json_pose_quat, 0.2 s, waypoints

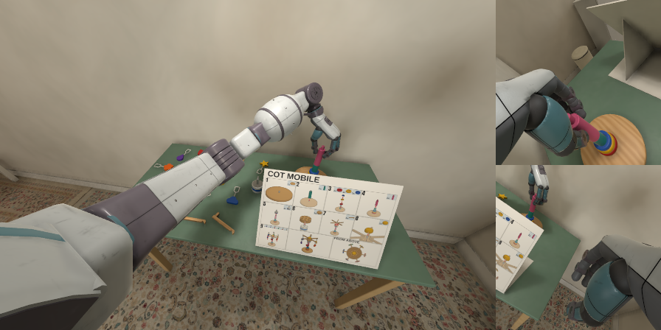R 617 -408 362, 0 0 -100, 92 38 0, 38, tips 21 29 153, 34 87 154, 9 87 154. L 901 56 187, 2 0 -100, 1 100 0, 20, tips 23 -39 153, 33 -80 154, 9 -79 154. Base. Head 30 42. Camera 218 42 645, 64 37 -67, 50 -87 0
{"right": {"position": [0.617, -0.408, 0.362], "rotation": [0.000, -0.555, -0.832, -0.001], "gripper": 0.038, "thumb": [0.021, 0.029, 0.153], "index": [0.034, 0.087, 0.154], "middle": [0.009, 0.087, 0.154]}, "left": {"position": [0.901, 0.056, 0.187], "rotation": [0.008, 0.007, 1.000, 0.000], "gripper": 0.020, "thumb": [0.023, -0.039, 0.153], "index": [0.033, -0.080, 0.154], "middle": [0.009, -0.079, 0.154]}, "base": [0.000, 0.000, 0.000], "head": [0.524, 0.735]}

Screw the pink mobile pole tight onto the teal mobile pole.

{"right": {"rotation": [0.001, -0.555, -0.832, -0.002]}, "left": {"position": [0.902, 0.055, 0.186], "rotation": [0.002, 0.189, 0.982, 0.000], "gripper": 0.019, "thumb": [0.023, -0.038, 0.153], "index": [0.034, -0.080, 0.154], "middle": [0.008, -0.079, 0.154]}}
